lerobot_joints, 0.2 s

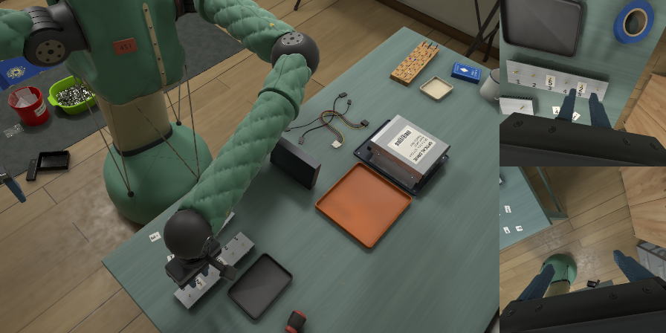R joints -6 118 16 115 118 -86 30, 593 -503 248, 0 0 -100, 0 -100 0, 110. L joints 100 2 -100 68 103 -85 77, 861 -213 67, 0 0 -100, 21 -98 0, 25. Torso joints 478. Camera 1177 -319 919, -47 35 -81, 57 82 3
{"right_j1.pos": -6.0, "right_j2.pos": 117.7, "right_j3.pos": 15.8, "right_j4.pos": 115.5, "right_j5.pos": 118.2, "right_j6.pos": -85.5, "right_j7.pos": 29.8, "right_grip.pos": 100, "left_j1.pos": 100.3, "left_j2.pos": 2.1, "left_j3.pos": -100.0, "left_j4.pos": 68.0, "left_j5.pos": 102.9, "left_j6.pos": -84.6, "left_j7.pos": 76.5, "left_grip.pos": 23, "t1.pos": 477.8}

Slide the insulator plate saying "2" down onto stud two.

{"right_j1.pos": -5.9, "right_j2.pos": 117.7, "right_j3.pos": 15.8, "right_j4.pos": 115.5, "right_j5.pos": 118.2, "right_j6.pos": -85.6, "right_j7.pos": 29.8, "right_grip.pos": 100, "left_j1.pos": 99.1, "left_j2.pos": 2.4, "left_j3.pos": -100.4, "left_j4.pos": 68.6, "left_j5.pos": 101.9, "left_j6.pos": -83.6, "left_j7.pos": 76.9, "left_grip.pos": 23, "t1.pos": 477.8}
